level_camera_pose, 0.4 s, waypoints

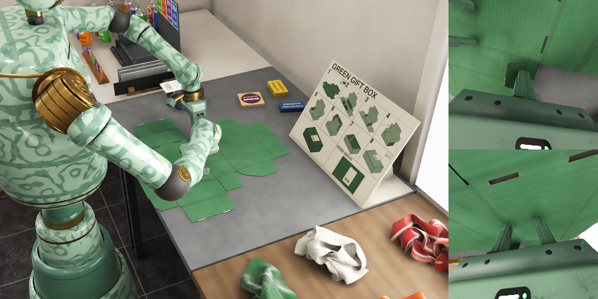R -104 1065 1403, -22 85 48, -91 0 -42, 48. L -102 1043 1545, 8 98 -16, -42 18 89, 0. Base. Camera 1903, 0 59 81, 100 1 0
R474766601478585548409500458048 L474761636508598484458518589000 B500500500

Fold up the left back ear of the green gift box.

R474769601479586547409501458048 L469746636503599490467510594000 B500499500
